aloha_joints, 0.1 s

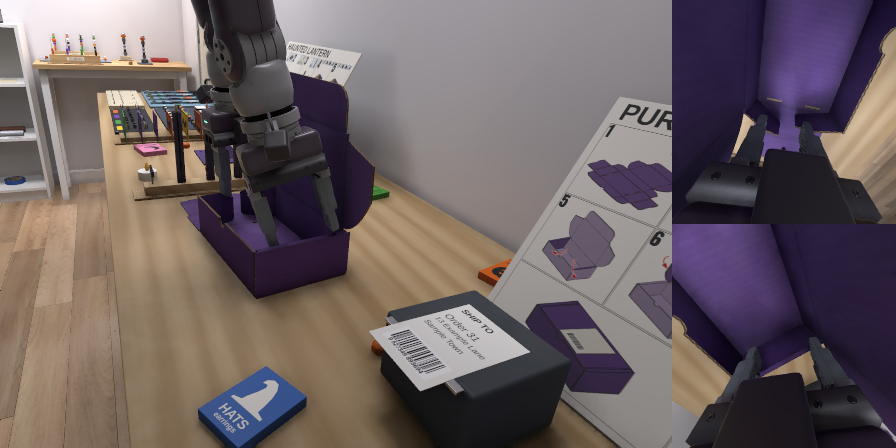R joints -19 58 -6 115 -86 12 18, 475 -97 72, 26 -13 -96, 96 -7 27, 70. L joints -13 39 30 91 -5 16 -65, 453 106 69, 7 1 -100, -99 -12 -7, 47. Torso joints 815. Base. Camera 267 -588 318, 42 81 -40, 90 -44 6
[-0.223, 0.680, 0.527, 1.587, -0.092, 0.284, -1.136, 0.50, -0.325, 1.015, -0.113, 2.013, -1.493, 0.207, 0.315, 0.74, 0.815, 0.000, 0.000, 0.000]

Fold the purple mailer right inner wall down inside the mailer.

[-0.231, 0.694, 0.527, 1.578, -0.083, 0.285, -1.137, 0.51, -0.290, 1.041, -0.207, 2.027, -0.836, 0.173, -0.407, 0.73, 0.815, 0.000, 0.000, 0.000]
